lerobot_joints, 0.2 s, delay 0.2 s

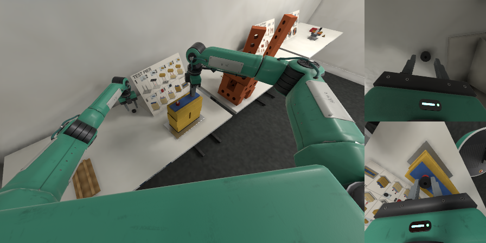R joints 87 30 -89 85 -92 89 143, 662 -138 237, 0 1 -100, -100 -3 0, 30. L joints 60 17 -50 43 -131 87 38, 774 269 44, 0 0 -100, 38 -93 -1, 50. Torso joints 639. Base. Camera 130 -9 691, 59 -8 -80, -13 -99 0
{"right_j1.pos": 87.5, "right_j2.pos": 29.8, "right_j3.pos": -89.3, "right_j4.pos": 84.7, "right_j5.pos": -92.2, "right_j6.pos": 88.5, "right_j7.pos": 143.4, "right_grip.pos": 27, "left_j1.pos": 59.9, "left_j2.pos": 17.4, "left_j3.pos": -49.5, "left_j4.pos": 42.9, "left_j5.pos": -131.2, "left_j6.pos": 87.3, "left_j7.pos": 38.1, "left_grip.pos": 46, "t1.pos": 639.3, "forward.pos": 0.0, "left.pos": 0.0, "turn_left.pos": 0.0}

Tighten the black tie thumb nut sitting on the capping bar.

{"right_j1.pos": 87.5, "right_j2.pos": 29.8, "right_j3.pos": -89.3, "right_j4.pos": 84.6, "right_j5.pos": -92.1, "right_j6.pos": 88.6, "right_j7.pos": 96.6, "right_grip.pos": 41, "left_j1.pos": 59.9, "left_j2.pos": 17.4, "left_j3.pos": -49.5, "left_j4.pos": 42.9, "left_j5.pos": -131.2, "left_j6.pos": 87.3, "left_j7.pos": 38.1, "left_grip.pos": 46, "t1.pos": 639.3, "forward.pos": 0.0, "left.pos": 0.0, "turn_left.pos": 0.0}
